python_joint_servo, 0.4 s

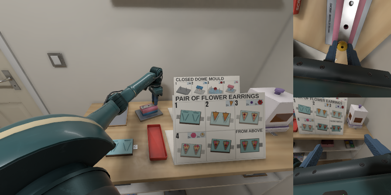R joints -18 50 76 138 -67 82 -32, 299 -342 1127, 77 54 -34, 63 -67 38, 110. L joints 65 41 -36 55 -127 107 156, 566 442 888, 0 0 -100, 40 92 0, 26. Torso joints 334. Base. Head 44 31. Camera 94 62 1286, 62 60 -51, 70 -72 0
right.servo_j([-0.313, 0.876, 1.329, 2.404, -1.170, 1.436, -0.553])
right.gripper.move(0.110)
left.servo_j([1.136, 0.718, -0.635, 0.964, -2.224, 1.861, 2.725])
left.gripper.move(0.026)
torso.move(0.334)
base.move(0.000, 0.000, 0.000)
head.move(0.769, 0.540)

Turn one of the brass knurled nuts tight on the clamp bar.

right.servo_j([-0.312, 0.879, 1.328, 2.403, -1.170, 1.435, -0.552])
left.servo_j([1.170, 0.741, -0.724, 0.955, -2.152, 1.831, 1.812])
left.gripper.move(0.019)
head.move(0.766, 0.540)
